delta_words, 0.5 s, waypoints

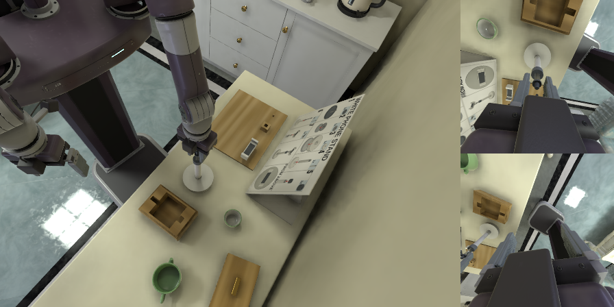R -340 600 245, 1 100 0, -100 1 -1, 94. L -30 690 347, -1 100 -1, -86 0 51, 30. Base. Camera 1694, 8 89 45, 100 -9 0

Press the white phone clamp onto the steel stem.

R right 0 tipaway 0 L right 9 up 28 away 6 open 26
